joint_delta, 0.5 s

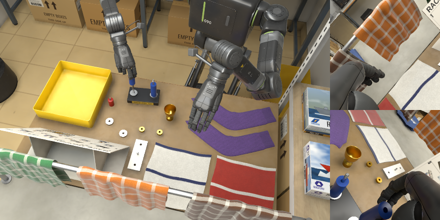R joints 75 65 -64 112 91 -65 -5, 452 -225 181, -1 1 -100, 65 76 0, 19, tips 15 29 124, 23 64 125, 6 62 125, -10 43 56, -22 42 51. L joints 82 18 -34 84 37 -111 32, 585 155 341, 0 0 -100, -100 0 0, 96, tips 15 12 123, 21 -106 124, 4 -106 125, -13 -107 122, -28 -104 102. Torso joints 292. Base. Camera 1099 304 1173, -47 -26 -84, -50 87 1

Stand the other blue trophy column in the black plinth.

R453504484502468548490485t501514497i499492498m501494497r500499500l500500500 L500500500501500499500500 B500500500
